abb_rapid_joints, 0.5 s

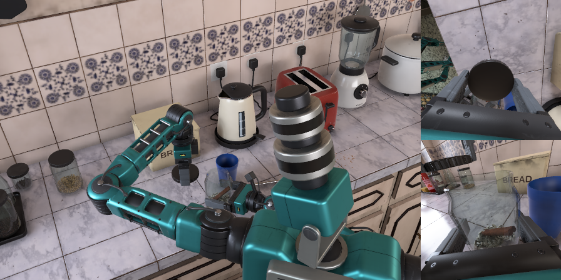R joints 48 -17 -77 58 -90 12 -48, 410 355 58, 17 97 -17, 98 -18 -1, 90. L joints 74 86 -60 108 -87 103 135, 364 439 169, 1 1 -100, 92 39 1, 85. Torso joints 231. Camera -541 2 1060, 74 28 -61, 33 -94 -4
T_ROB_R: MoveAbsJ [47.7,-16.9,-76.6,58.0,-89.9,12.1,-48.4], vmax, fine, tool0;
T_ROB_R: g_MoveTo 89.6;
T_ROB_L: MoveAbsJ [73.8,85.8,-59.9,107.8,-87.2,103.5,135.0], vmax, fine, tool0;
T_ROB_L: g_MoveTo 84.9;
Set_torso [230.6];

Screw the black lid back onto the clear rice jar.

T_ROB_R: MoveAbsJ [47.7,-16.9,-76.6,58.1,-90.4,12.1,-47.9], vmax, fine, tool0;
T_ROB_R: g_MoveTo 80.1;
T_ROB_L: MoveAbsJ [80.1,71.2,-65.7,108.6,-88.6,104.8,147.7], vmax, fine, tool0;
T_ROB_L: g_MoveTo 75.0;
